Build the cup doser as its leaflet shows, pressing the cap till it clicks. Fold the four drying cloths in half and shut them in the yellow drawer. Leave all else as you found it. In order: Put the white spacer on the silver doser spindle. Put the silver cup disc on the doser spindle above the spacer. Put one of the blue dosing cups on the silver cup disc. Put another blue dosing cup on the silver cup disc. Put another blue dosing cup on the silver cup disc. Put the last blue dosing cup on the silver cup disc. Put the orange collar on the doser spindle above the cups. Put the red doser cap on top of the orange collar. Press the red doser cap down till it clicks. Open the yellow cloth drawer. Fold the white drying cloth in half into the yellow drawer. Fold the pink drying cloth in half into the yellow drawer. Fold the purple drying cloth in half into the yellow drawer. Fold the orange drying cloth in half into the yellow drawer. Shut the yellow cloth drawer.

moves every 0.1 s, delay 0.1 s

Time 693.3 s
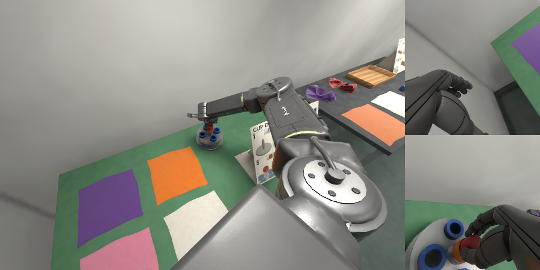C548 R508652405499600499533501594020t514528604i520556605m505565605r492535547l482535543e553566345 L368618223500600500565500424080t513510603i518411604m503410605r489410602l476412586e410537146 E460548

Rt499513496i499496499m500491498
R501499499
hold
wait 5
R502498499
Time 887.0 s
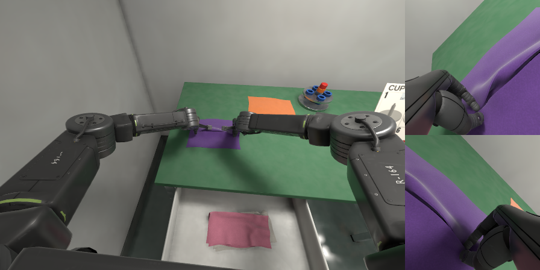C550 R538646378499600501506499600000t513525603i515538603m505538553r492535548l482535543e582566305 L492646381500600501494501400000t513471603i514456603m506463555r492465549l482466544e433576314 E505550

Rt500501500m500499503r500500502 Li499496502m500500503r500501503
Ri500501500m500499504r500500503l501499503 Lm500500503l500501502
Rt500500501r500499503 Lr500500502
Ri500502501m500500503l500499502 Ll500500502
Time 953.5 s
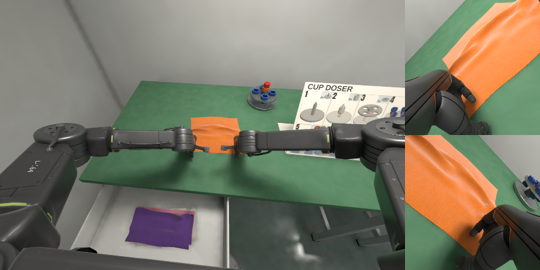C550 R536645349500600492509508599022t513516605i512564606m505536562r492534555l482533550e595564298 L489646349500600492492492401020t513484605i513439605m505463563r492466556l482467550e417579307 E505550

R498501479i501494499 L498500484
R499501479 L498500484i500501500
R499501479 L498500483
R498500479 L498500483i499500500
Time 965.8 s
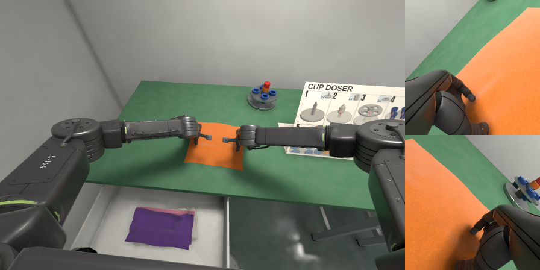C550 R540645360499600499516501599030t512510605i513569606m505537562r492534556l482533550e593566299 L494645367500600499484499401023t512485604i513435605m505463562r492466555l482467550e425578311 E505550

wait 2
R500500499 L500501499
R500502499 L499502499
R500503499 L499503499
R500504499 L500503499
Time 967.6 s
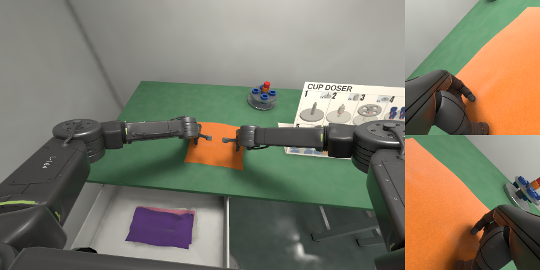C550 R540646361499600500515500599029t513511604i512569605m505537562r492534556l482533550e593567300 L494646368500600500484500401023t512485605i513436606m505463562r492466555l482467550e426579311 E505550

Rt500511500i501500500 Lt501485496i502519495m500500498r500500498l501500498
Rt500505499i501495499 L499503498t502478493i504527491m500500497
Rt501515496i502485497m500500499r500500498l500500499 Lt502479493i504527491r500500497
Rt502522494i503477495m500500497l501500498 L500501499t501488496i502514495m500500497l501500498
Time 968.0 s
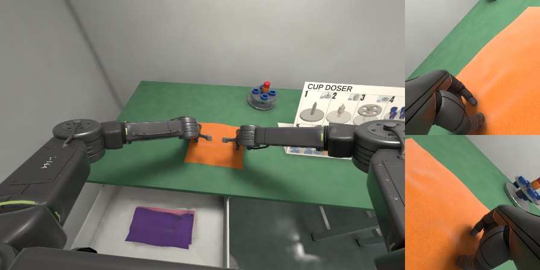C550 R540646360499600499515501599021t513518605i512566605m505537562r492534556l482533550e593567300 L494646368500600500484500401000t513468602i514452603m505463560r492466554l482467548e426579311 E505550

Rt502523493i503477494r500500497 Lt501490496r500500498
R500499499t501515495i502483495m500500497l501500498 Lt499508503i498492503m500500504r500500503l500500503
Rt500511496i501489496m500500497r500500498l500500498 Lt500499500i499500500m500500503r500500502l499500502
Rt500511496i501488496r500500498l500500498 Lt501491497i501509497m500500499r500499499l500499499
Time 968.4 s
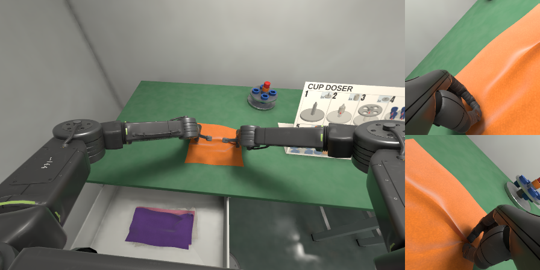C550 R540646360499600499515501599000t514534601i515549602m506537559r492534553l483533548e592567299 L494647367500600499484499401000t513465601i515457602m505463558r492466552l483467547e426579311 E505550

Rt501511496i502488496m500500497r499500498l500500498 Lt502486494i503514494m500500497r500500498l501500498
Rt501512495i503487495r499500498 Lr500500498l501500498
Rt501513495i503486495m500500498r500500498l500501498 Lt501490496i501509496m500500497r500500498l500500498
Rt500514494i501486494m500500498r500501498 Lt501494499i501504499r500500498
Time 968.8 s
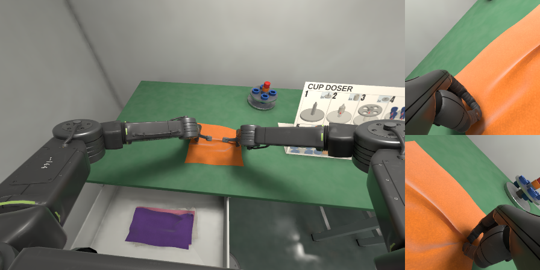C550 R540646360499600499516501599000t515535602i515548603m506537555r492534550l482533546e593567299 L494646367500600499484499401000t513465602i514458602m505463558r492466552l483467547e426579311 E505550

Rr500501498l500501498 Lt500497500i500501500r500500498l500500498
Rt500513495i500486494m500501498 L500500499t500498500i500501500m500500498
Rt501513495i502487495m500501499r500501499l500501499 L500497499t500506501i499494501m500500501r499500500l500500501
L500494499t500518502i499482502r500501502l500500503
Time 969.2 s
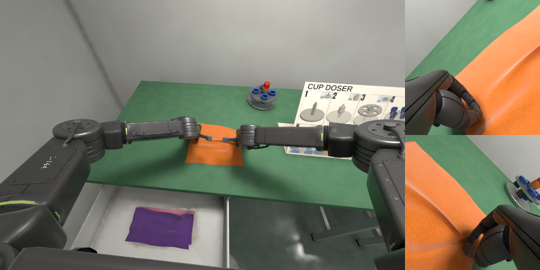C550 R540646360499600499516501599000t514535602i514548604m506537553r492534548l482534543e593567299 L494646367500600499484499401000t513465603i514456603m505463555r492466550l482467545e426579311 E505550

R500499499t501512495r500501499 L499490499t500525502i499476502m500500506r500500505
L500488499t500520501i499481501
R500498499 L500489499m500500505l500500501
R500496499 L500492499m500500502r500500502l500500501
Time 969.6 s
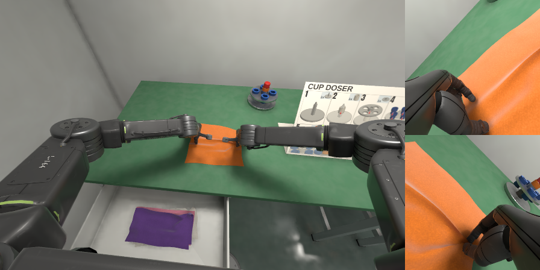C550 R540646360499600499516501599000t514535602i514548604m506538553r492536547l482535543e593566299 L494644367500600499484499401025t513487605i513434606m505463560r492466554l482467547e425578311 E505550

R500494499 L500494499l500500501
R500491499 Ll500500501
R500489499 Ll500500502
R500488499
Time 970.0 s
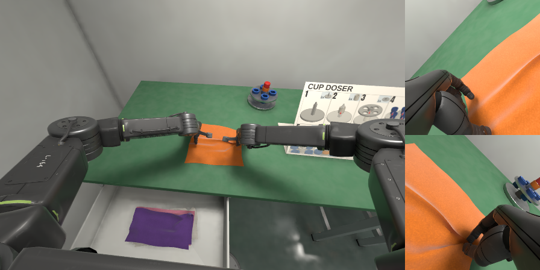C550 R540645360499600499516501599000t514535602i514548604m506538553r492536547l482535543e593566299 L494642367500600499484499401031t513491605i513431605m505463562r492467555l482467549e424577311 E505550

R500488499i502487495
R500488499
R500489499
R500490499
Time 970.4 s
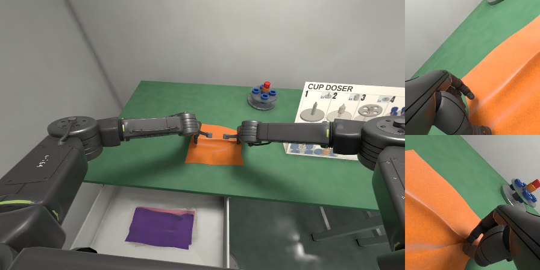C550 R540641360499600499516501599000t514535602i514548604m506538553r492536547l482535543e594564299 L494642367500600499484499401031t513491605i513431605m505463562r492466556l482467550e425577311 E505550

hold
hold
hold
hold
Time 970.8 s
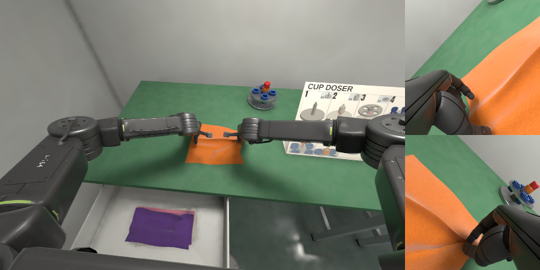C550 R540638360499600499516501599000t514535602i514548604m506538553r492536547l482535543e595562299 L494642367500600499484499401031t513491605i513431605m505463562r492466556l482467550e425577311 E505550

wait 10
L500500497t500498500i500502500
L500502495t500497500i500503500
L500505495t500491499i501509499m500500498r500500498l501500498
L499507496t500499500i500501500m499500500r499500500l501500500
L500508498t500501500m500500501
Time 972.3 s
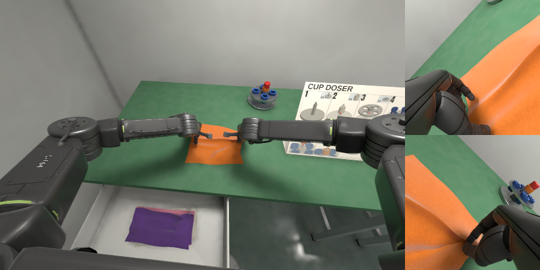C550 R540638360499600499516501599000t514535602i514548604m506538553r492536547l482535543e594562299 L494642366500600499484499401028t513489605i513433605m505463562r492466555l482467550e424577311 E505550

L500508499r500500501l500500501
L500505499
hold
hold
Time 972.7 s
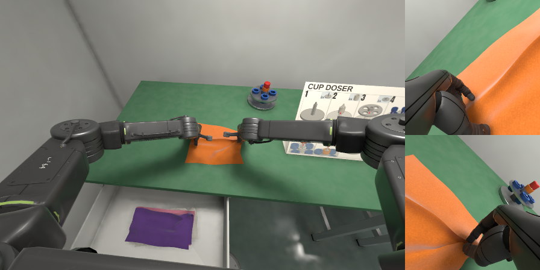C550 R540638360499600499516501599000t514535602i514548604m506538553r492536547l482535543e594562299 L494645366500600499484499401027t513488605i513434605m505463563r492467556l482467550e425579310 E505550

hold
L500500499
L500501499
L500502499
L500502499
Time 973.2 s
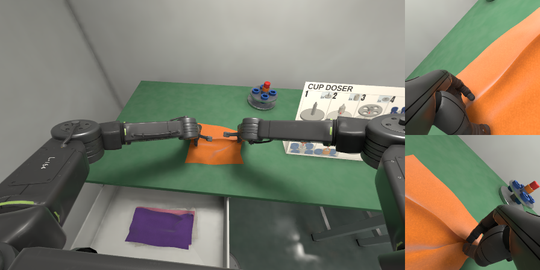C550 R540638360499600499516501599000t514535602i514548604m506538553r492536547l482535543e594562299 L494646366500600499484499401027t513488605i513433605m505463563r492467556l482467550e425579310 E505550

L500503499
hold
hold
hold
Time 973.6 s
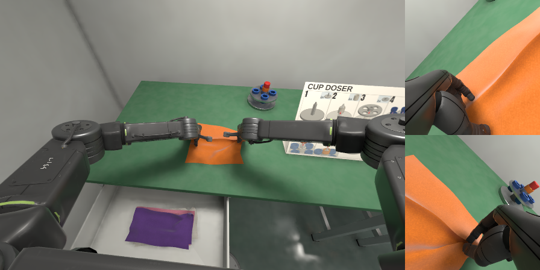C550 R540638360499600499516501599000t514535602i514548604m506538553r492536547l482535543e595562299 L494646366500600500484500401027t513488605i512434605m505463563r492467556l482467550e425579311 E505550

hold
hold
Lt500499500i501499500
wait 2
Lt500494500i500506500
Lt500488500i500511500
Lt500488500i500512500
L499503498i501501500
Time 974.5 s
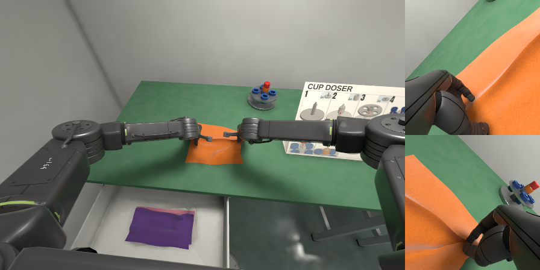C550 R540638360499600499516501599000t514535602i514548604m506538553r492536547l482535543e594562299 L494646367500600500484500401021t512483605i512436606m505463563r492467556l482467550e425579311 E505550

Lt501493498i502511498m500500499r500500499l500500499
R499499499 Lt501487496i503518496m500500497r500500498l500500498
Lt501483494i503524494r500500497
Lt501488496m500500497l501500498
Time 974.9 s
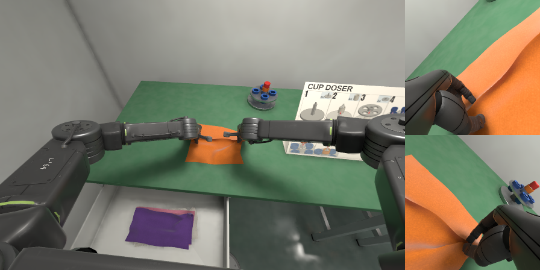C550 R540638360499600499516501599000t514535602i514548604m506538553r492536547l482535543e594562299 L494646366500600500484500401004t513471602i513444604m506463561r492467554l482467549e425579310 E505550

Lt501493498m500500497r500500498l501500498
Lr500500498
L499501498t500494499i501508498m500500497r500500498l500500498
L499502498i502509497r500500498
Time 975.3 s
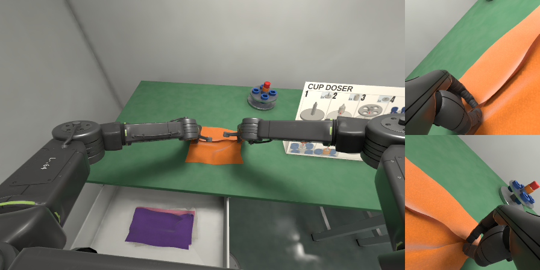C550 R540638360499600499516501599000t514535602i514548604m506538553r492536547l482535543e594562299 L494646366500600500484499401000t514465601i514452603m506463557r492467551l483467547e425579310 E505550

Lt501493498i502510497m500500497r500500498l500500498
Lt501492497i502511496r500500498
L500503499t500493498m500500498r500499498l500499498
Lt500494498i501510497m500499498
Lt500496499i501508498
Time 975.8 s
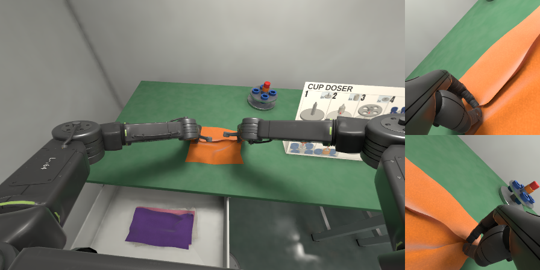C550 R540638360499600499516501599000t514535602i514548604m506538553r492536547l482535543e594562299 L494646366500600500484500401000t514465601i514453603m506463554r492467549l482467544e425579310 E505550

Lt500497500i500506499r499499499l500499499
Lt500499500i500503499
Rt501512496 Lm500500501r500499500l500499500
Rt501511496i502488495 Lt500493497i501508497r500499500
L499503498t501491497i502510497
hold
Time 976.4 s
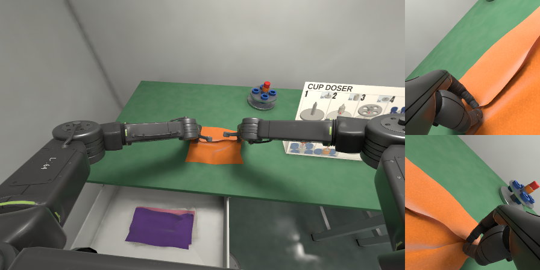C550 R540638360499600499516501599000t514536603i514548604m506538553r492536547l482535543e594562299 L494646367500600500484500401000t514466602i514453603m506462553r492465548l482465543e425579310 E505550

R500499499 L499502497
R500497499 L499499497t500491497m500500499r500499499
R500494499t501510496 L500495498i501510496
R500490499i502488496 L500489498t500490496
R500486498 L500483498i501510496
R499483498 L500478498
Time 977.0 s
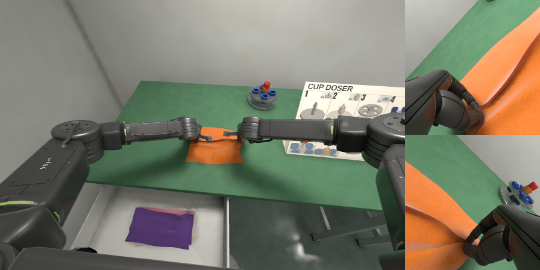C550 R540637360499600499516501599000t514535603i514548604m506538553r492536547l482535543e595561298 L494645366500600499484499401000t513466603i514454604m506462552r492464547l482465543e425579310 E505550

R500481499501500499500 L499475498
R500480499t500511496 L500474498
R500480499 L500473498
R500480499500499500500 L500473498
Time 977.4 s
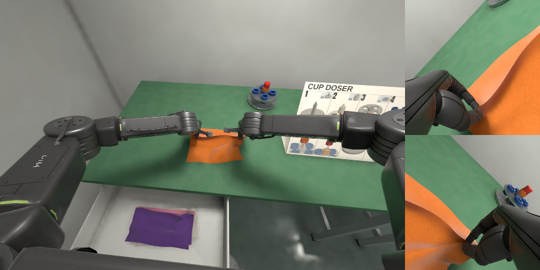C550 R540631360500600499516501599000t514535603i514548605m506538553r492536547l482535543e596558298 L494638366500600499484499401000t513466603i514454604m506462552r492464547l482465543e423576311 E505550

R500480499 L499473498500499500500e497485503
R500479498500498500500i501488495 L500473498
R499479498 L500473498500498500500
R500480498500497500500 L500473497500497500500
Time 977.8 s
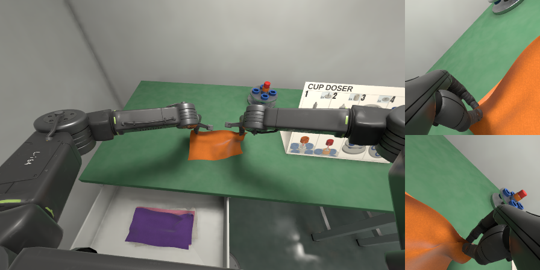C550 R540626360500600500515500599000t514535603i514548605m506538553r492536547l482535543e597555298 L494630365500600500485500401000t513466603i514454604m506462552r492464547l482465543e421571311 E505550

R500480498 L499473496500497500500
R500480498500497500500 L500473495500497500500
R499480498 L499474495500497500500e499481503
R499481498501498500500 L499475495e500475504
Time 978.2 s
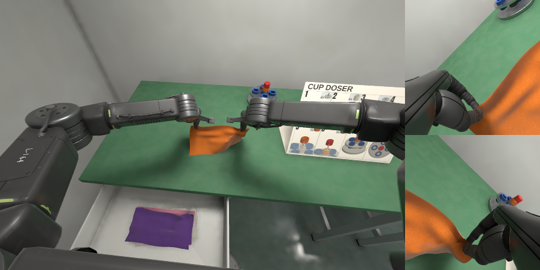C550 R540618360500600500512500599000t513535603i513548605m506538553r492536547l482535543e599552296 L494620365500600500488500401000t513466603i514454604m506462552r492464547l482465543e421567312 E505550

R500483498501498500500 L499477496500498500500e501473504
R500486498 L499481496500498500500e501475503
R500489498500498500500 L500486496e501480502
R500493498 L500491497
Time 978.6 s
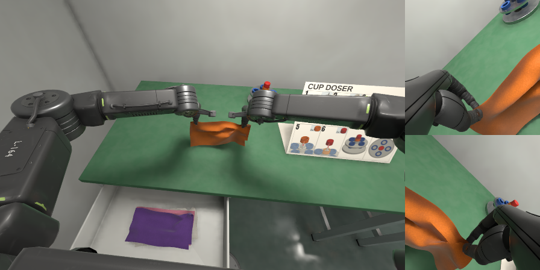C550 R540613359500600500510500600000t513535603i513548605m506538553r492536547l482535543e600549296 L494613363500600500490500400000t513466603i514454604m506462552r492464547l482465543e420559313 E505550

hold
hold
hold
hold
